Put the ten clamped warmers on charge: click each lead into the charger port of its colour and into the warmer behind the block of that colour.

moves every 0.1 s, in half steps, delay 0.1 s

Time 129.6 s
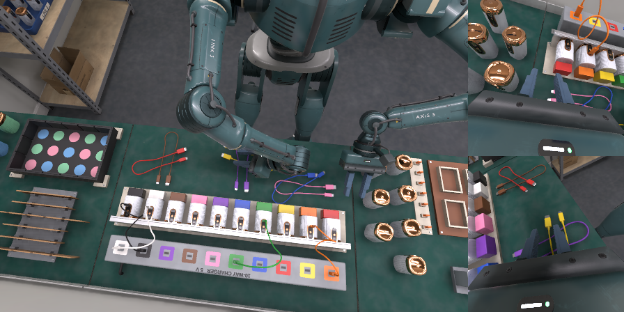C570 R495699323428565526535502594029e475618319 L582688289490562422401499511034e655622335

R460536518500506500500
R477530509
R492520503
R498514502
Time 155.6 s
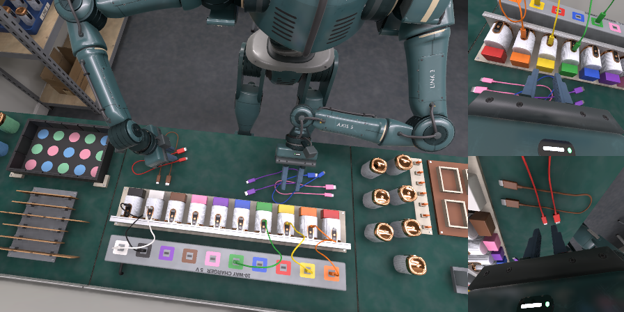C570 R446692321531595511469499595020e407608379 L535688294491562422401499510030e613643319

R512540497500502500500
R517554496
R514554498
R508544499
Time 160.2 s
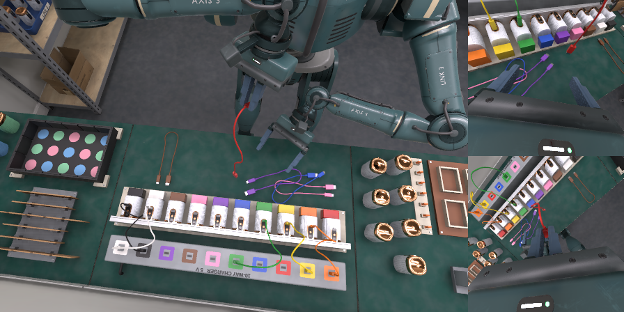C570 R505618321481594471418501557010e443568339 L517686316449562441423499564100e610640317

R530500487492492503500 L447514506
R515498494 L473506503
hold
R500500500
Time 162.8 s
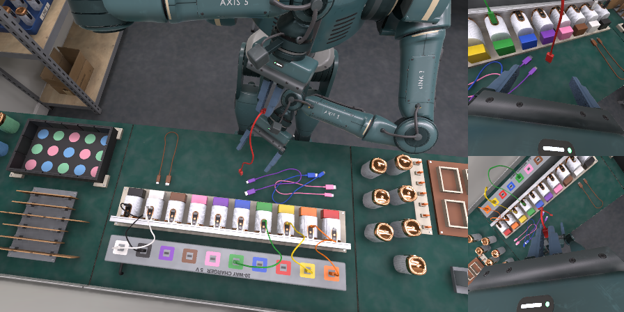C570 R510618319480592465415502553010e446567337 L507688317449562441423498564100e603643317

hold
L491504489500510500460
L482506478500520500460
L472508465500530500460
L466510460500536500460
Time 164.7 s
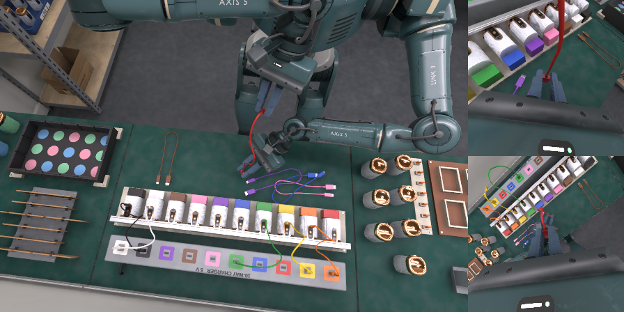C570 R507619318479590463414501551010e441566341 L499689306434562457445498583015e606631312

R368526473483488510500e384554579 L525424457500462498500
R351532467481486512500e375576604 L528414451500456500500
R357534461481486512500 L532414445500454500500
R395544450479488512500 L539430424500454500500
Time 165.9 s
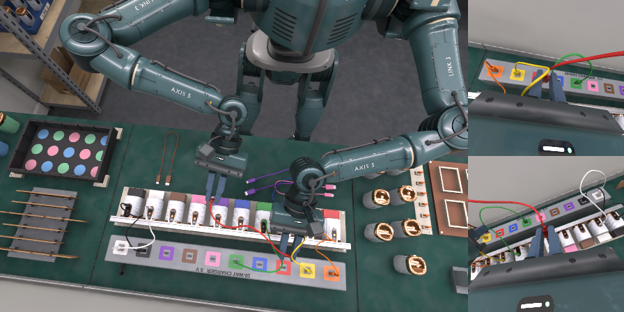C570 R484656276481559422403501525010e427601341 L527669243490564424401499512015e602622309

R511542489475486505500 L500558484
R506538497475486503500 L498540496
R506536499477486503500 L498524500
R504528498482488502500 L498510500
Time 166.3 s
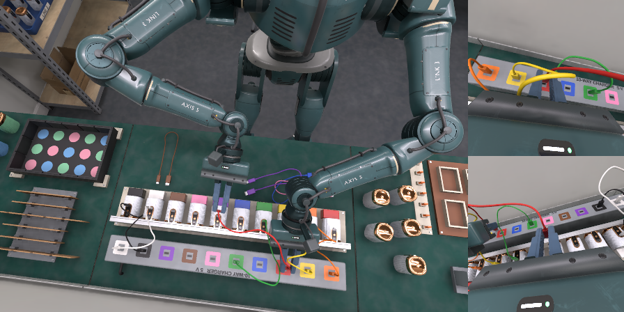C570 R486665273488544411401501514010e428609341 L527680239492564423400499509015e599626310

R502518498488492501500 L500506502
R500508498
hold
R500500500
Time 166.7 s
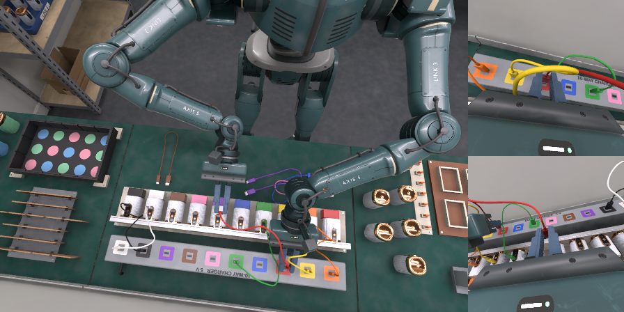C570 R486668273491537408400501510010e428612341 L527681240492564423400499510015e599627310

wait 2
L498504498
L498508496498502500500
L498510496
L498510496498500500500
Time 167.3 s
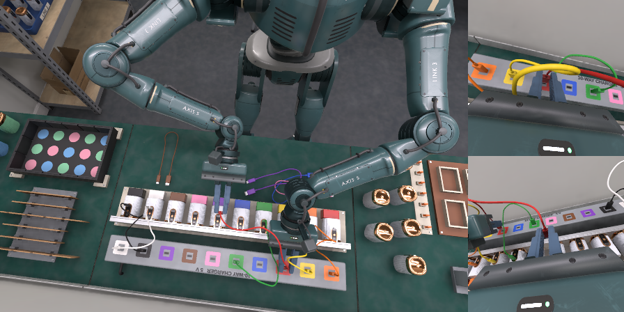C570 R486668273491537408400501510010e428612341 L527682239491563423401499511015e599627310

L498508498
L500510500
L500510500
L500512500
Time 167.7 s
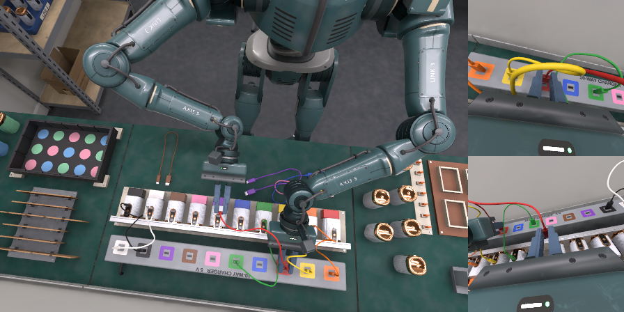C570 R486668273491537408400501510010e428612341 L527684239492563423401499510015e598628310

L500520498
L500526498
L500534498
L500538498
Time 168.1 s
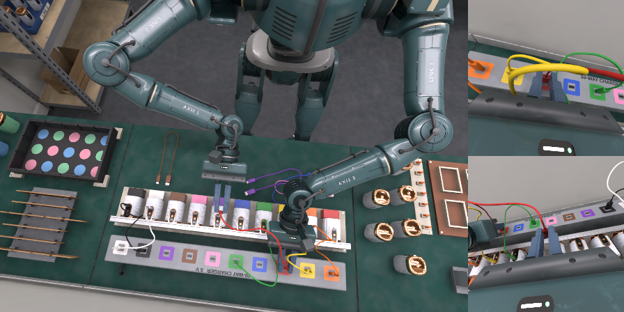C570 R486668274491537407400501510010e428612341 L527685239492562422401499510015e597629311

R500504496500500500500 L500536498
L500528498
L500518498
R498502496 L500506498
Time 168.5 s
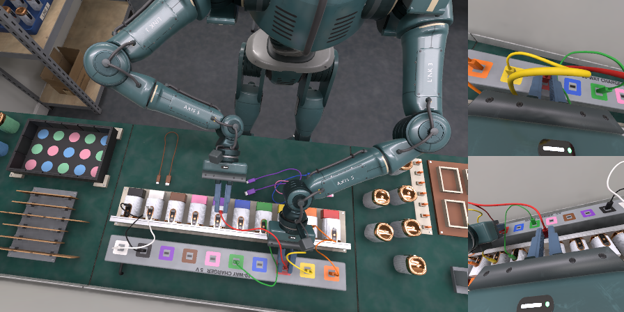C570 R486668273491537407400501510010e428612341 L527686239492561422401499510015e597630311

L498504498
hold
hold
hold
L500502500
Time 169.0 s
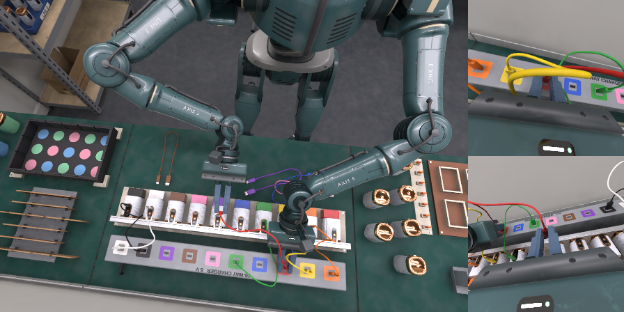C570 R486668273491537407400501510010e428612341 L527686239492563422401499510015e597630311

hold
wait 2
L500502500500500500519
hold
hold
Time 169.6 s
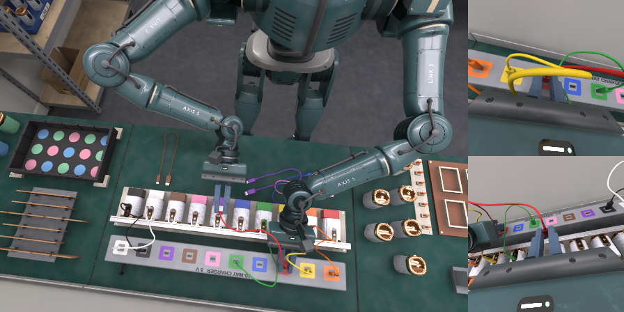C570 R486668273491537407400501510010e428612341 L527686239492563422401499510024e597630311

hold
L500498500
L501490510
L501476526
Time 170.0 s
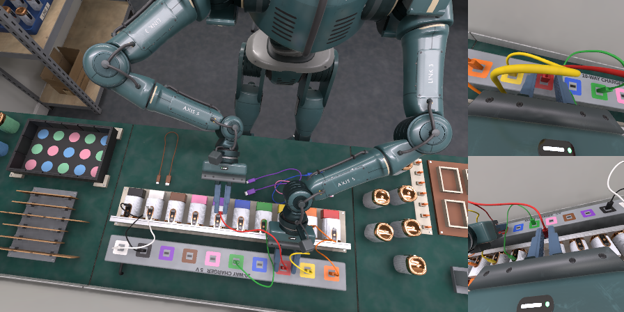C570 R486668273491537407400501510010e428612341 L527685240492563423401499510034e598629311

L502456549
L506438569
R504500500 L510434588
R508498503 L512440602
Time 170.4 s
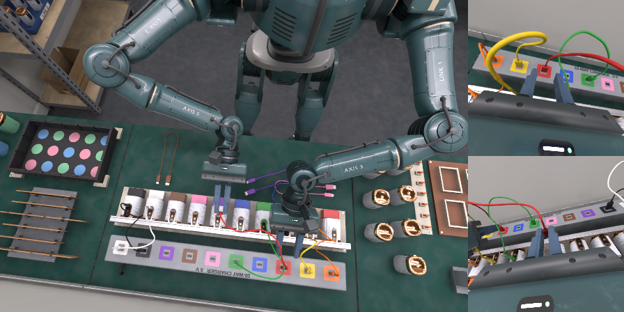C570 R486668273491537407400501510010e428612341 L528674253491562422401499510034e606625310

R527496509 L526454608500502500500
R551492516 L544470606500504500500
R574488521 L575486581500506500500
R590488522 L602496554498508500500
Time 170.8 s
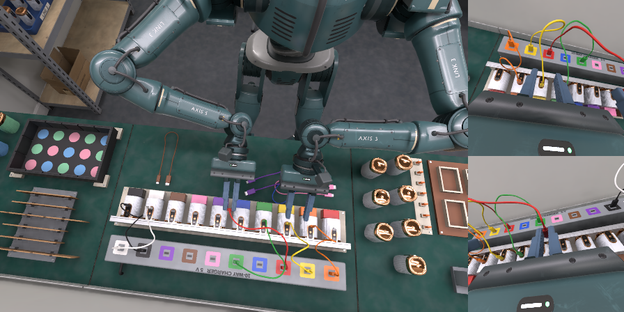C570 R496666276491537407400501510010e434614336 L538666274489562422401499513034e619623312

R605490514e587522444 L621502536496510500500
R616494503e603524443 L625502531496512500500
R623498494e612526451 L624504526498512502500
R628500489e621524460 L622506524498512502500
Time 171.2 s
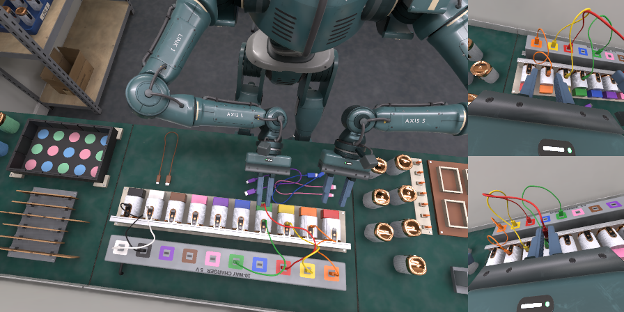C570 R520665277491537408401501510010e455619324 L564666281482559421402499522034e647619327

R631500485 L621520518496512502500
R629500483498500500500 L622534510496512502500
R619502479 L622544504496510502500
R610506472 L621548500496510504500
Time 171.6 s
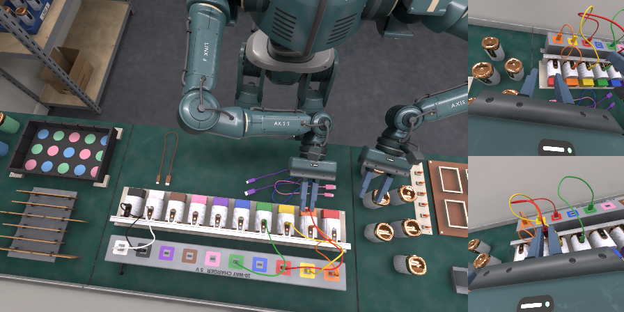C570 R547666273490537407401500511010e481624320 L589672283475556421405499530034e668613353

R598512467 L619550500496512504500
R587520464 L615550499496512502500
R562540467 L595540501498510502500
R535560474 L566528502498508502500
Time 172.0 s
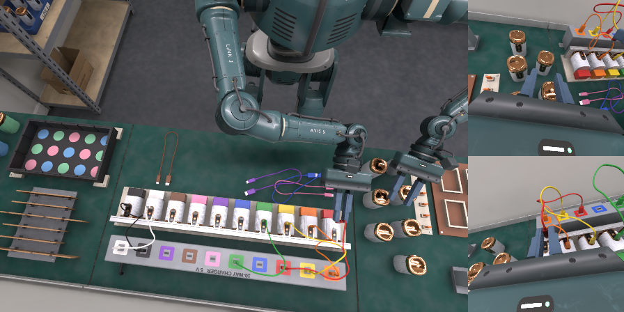C570 R565670266490537408401500511010e499628323 L613682283467554422407498538034e673608369

R512566483 L534516500
R501556490
R498538496
R498522498
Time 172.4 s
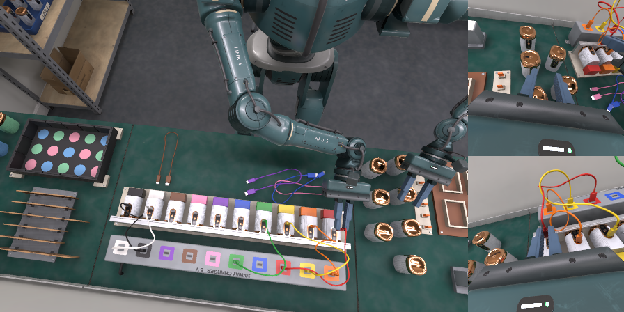C570 R567682264491536407401501510010e503634326 L617684283466553422408498539034e674608371

R498512500
L500500500
R500502500
hold
hold
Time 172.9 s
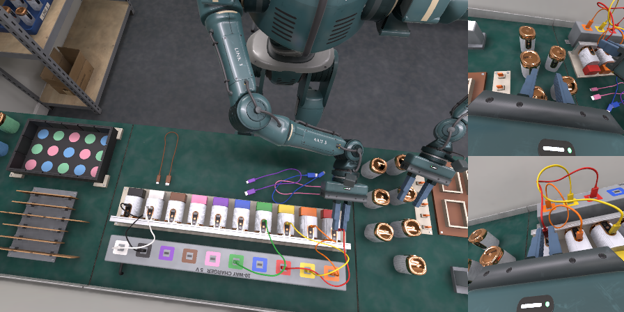C570 R567684264491537407401501510010e504635327 L617684283466553422408498539034e674608371

hold
R502508502
R502514504
R504516504
R502512502
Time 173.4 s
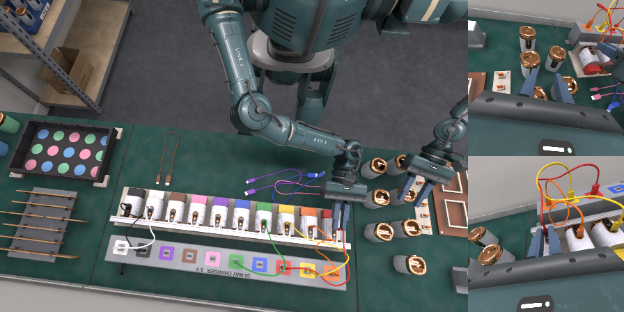C570 R567686264491537407401501510010e505636328 L617684283466553422408498539034e674608371

R502510502
R500510500
R500510500
R500512498
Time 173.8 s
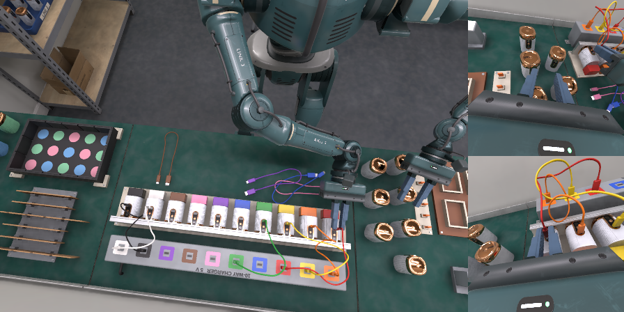C570 R567688265491536407401501510010e505637329 L617684283466553422408498539034e674608371

R500518500
R500524500
R500532498
R500534498
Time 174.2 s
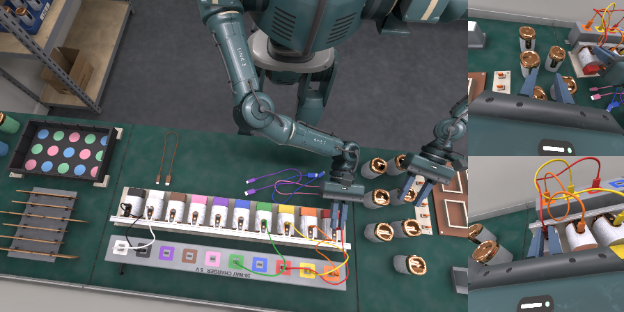C570 R567689265490534407401501511010e507639330 L617684283466553422408499539034e674608371

L500502498502500500500
hold
R500518498e490510503
R500508498
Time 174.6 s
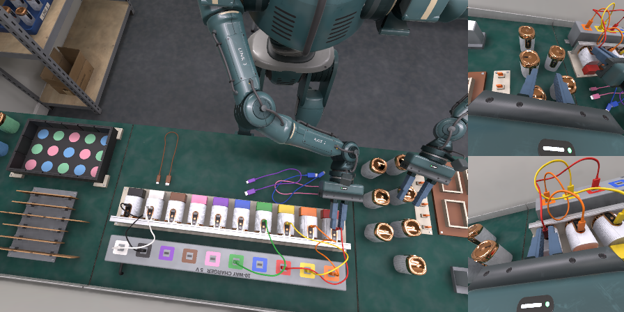C570 R567689265490534406401501511010e506640330 L617684283466553423408498539034e674608371

R500504498
hold
hold
hold
R500500500500500500500
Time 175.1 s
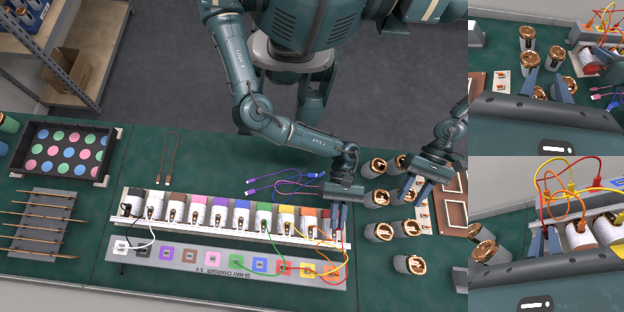C570 R567689265490536407401501511010e505640330 L617684283466553423408498539034e674608371

hold
hold
hold
R500500500500500500519
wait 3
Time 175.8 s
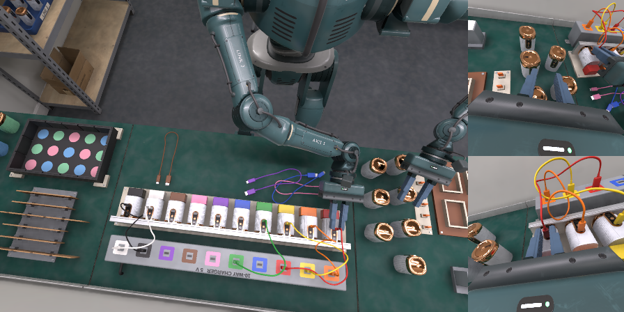C570 R567689265490536407401501511024e505639330 L617684283466553423408498539034e674608371

hold
R501496512 L500498500
R503488529502500500500
R504476553 L490496501
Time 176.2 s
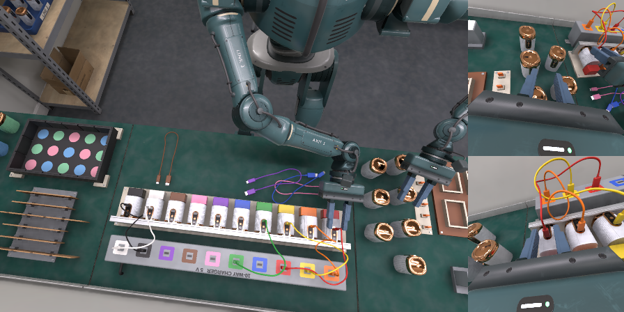C570 R567689267491536407401501510029e504639329 L617684283466553423408498539034e674608371

R500464570 L475496503500498500500
R475468576502500498500 L449498506500494498500
R444478570506500499500 L424500509502492498500
R409490560510502499500 L406502511504490498500
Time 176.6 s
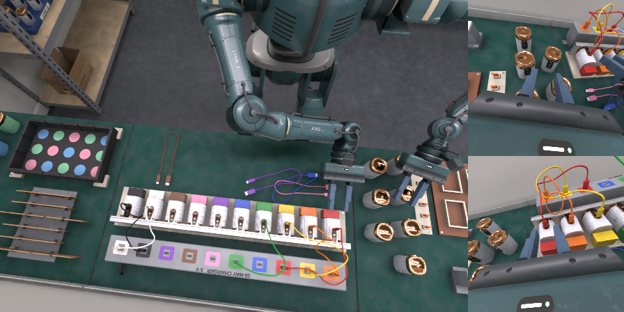C570 R565682281491538408400501510029e496639327 L610683284468554422407499537034e672611366

R385500555512502499500 L400502513504490498500
R375504552512502499500e386492495 L398504514504490496500
R373504552512502499500e385486503 L398506512504490496500
R373506550512504499500e382486513 L400510513502490498500
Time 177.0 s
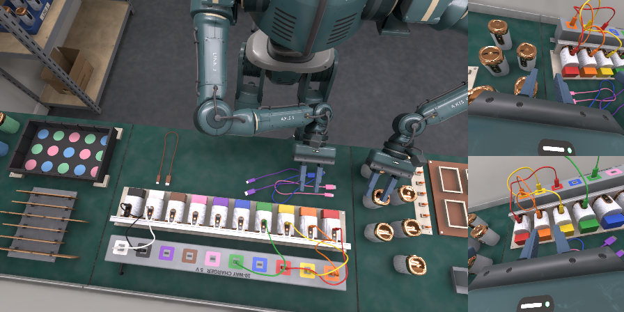C570 R541681293491546411401501510029e472637326 L588684287475557421405499530034e665621349

R372510546514504500500e380482524 L400512513502490498500e424560411
R371514539514502498500e375474534 L398514512502490498500e411560415
R369518533514502498500 L398512512502488498500
R370522529512502499500 L398510512504488498500
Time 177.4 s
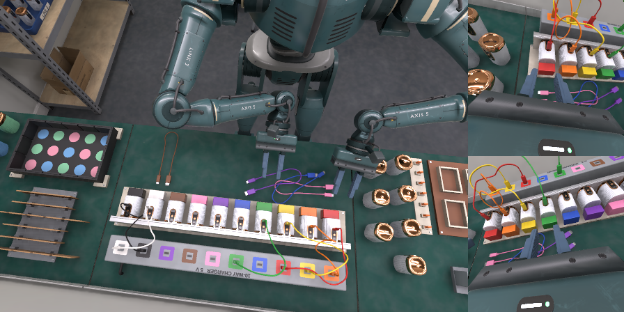C570 R514684303491555417401502511029e446632333 L567686290481558421403499522034e646634332

R372522528512502499500 L400506513504490500500
R374522528514502500500 L400506513502490500500
R378520526514502500500e395456607 L402504513502490498500
R401518523510502499500e418468601 L420504511502492498500
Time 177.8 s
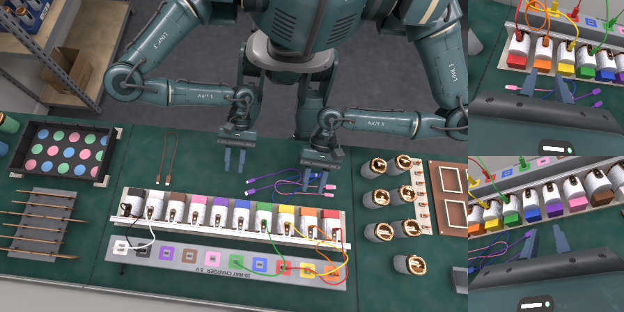C570 R488688309491562422401501513029e421623352 L545688293488561421401499514034e623645323

R430514516506502499500e444480582 L445502508502496500500
R463506508e472492547 L471502505
R486502502502500500500
L498500500500500500500
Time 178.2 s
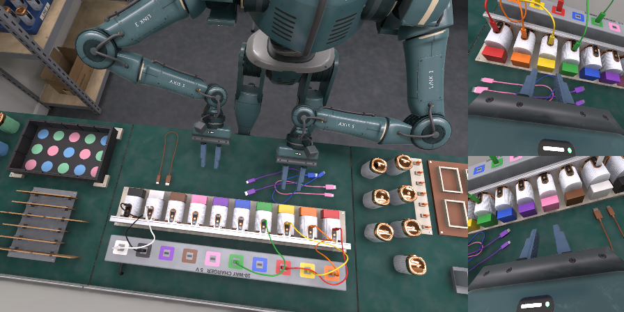C570 R475690311491565425401502514029e414620364 L535688294491562422401499511034e614648322

hold
hold
B500498500
B500493500
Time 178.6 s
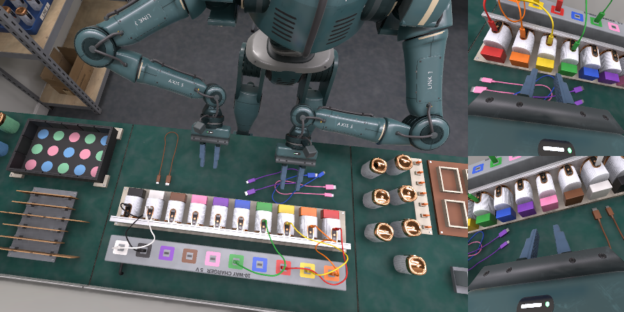C570 R475690311491565425401502513029e414620364 L535688294491562422401499511034e613648322

L500500500 B501486499
B501480498
B502475498
B502471498
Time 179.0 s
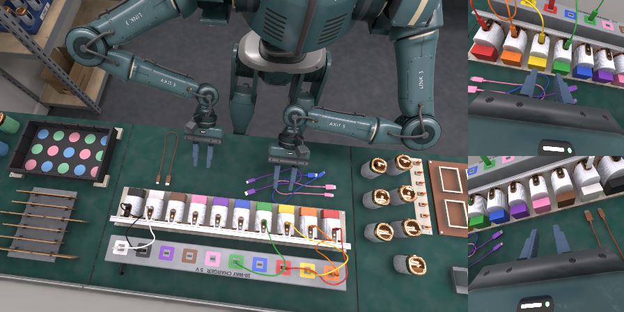C570 R467690312491565425401502514029e406620364 L527688294490562422401499511034e606648322

B502468498
B502465497
B502464497
B502464497
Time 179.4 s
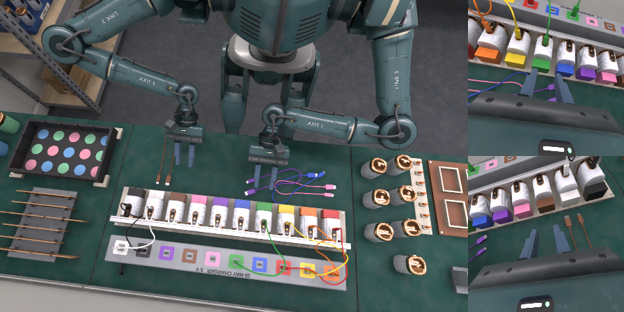C570 R451690313490565425401502515029e391620366 L511688295490562422401499512034e590648322

B502466498
B502468498
B501471498
B501475498
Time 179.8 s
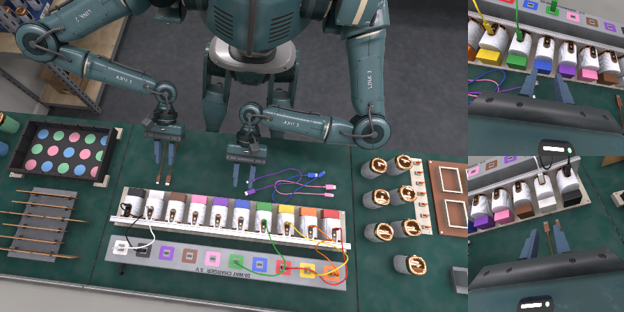C570 R437690314490565425401502515029e377620368 L497688296489562422401499513034e576648322

B501480498
B501485499
B501491499
hold
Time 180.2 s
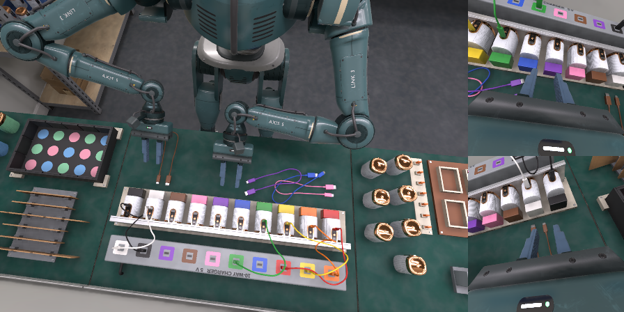C570 R429690315489565425401502516029e370620369 L489688296489562422401499513034e569648322

hold
hold
hold
hold
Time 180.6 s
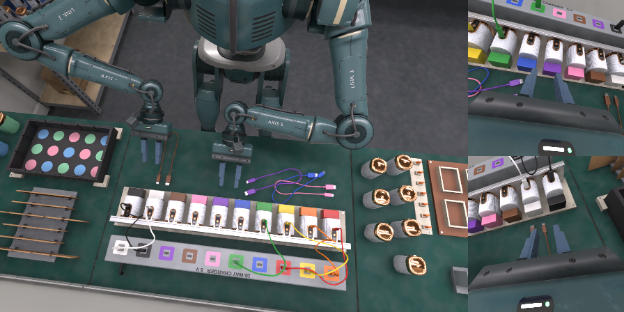C570 R430690315489565425401502516029e370620369 L490688296489562422401499513034e569648322

R503514490500498500495
R506530479500496500500
R508546465500494500500
R509554459498494500500
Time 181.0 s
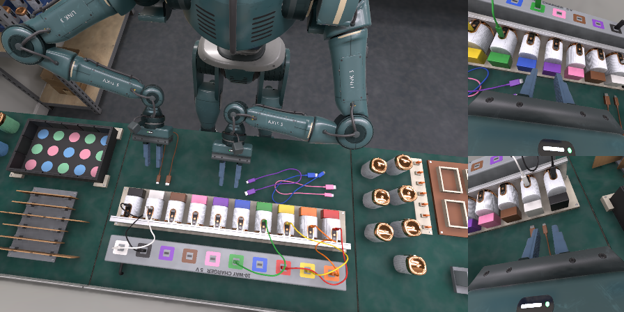C570 R431696311491565425401501513024e372622365 L489688296489562422401499513034e569648322

R508552467498494500500
R506540483
R503526492
R502516498
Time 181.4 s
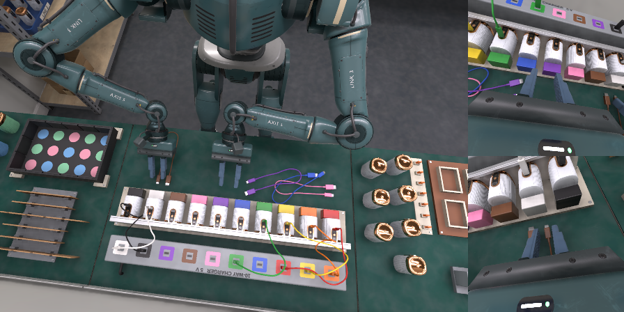C570 R432705306493565424401502511024e375627361 L489688296489562422401499513034e569648322

R500508500
hold
hold
R500506500
R500510500502498500500
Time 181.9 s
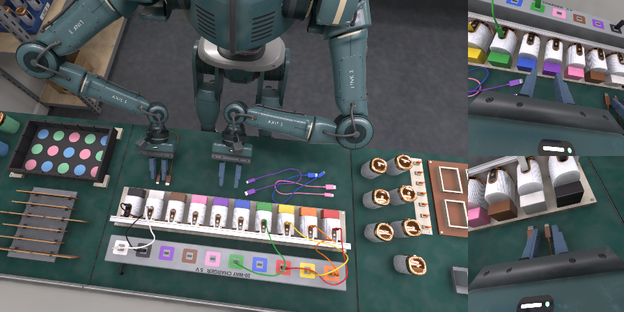C570 R432706306493565424401502511024e376627361 L489688296489562422401499513034e569648322

hold
hold
R500510502502500500476 L500502498500500500540
L500500500500500500540
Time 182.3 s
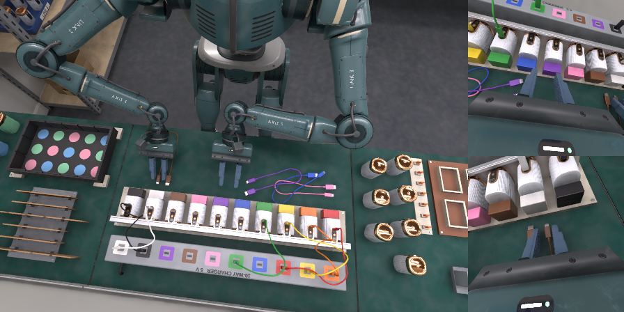C570 R432706306493564424401502510022e376627361 L490688296489562422401499513035e569648322

L500500500500500500540
R498510500 L498500500500500500540
L498500498500500500540
L500500498500500500538
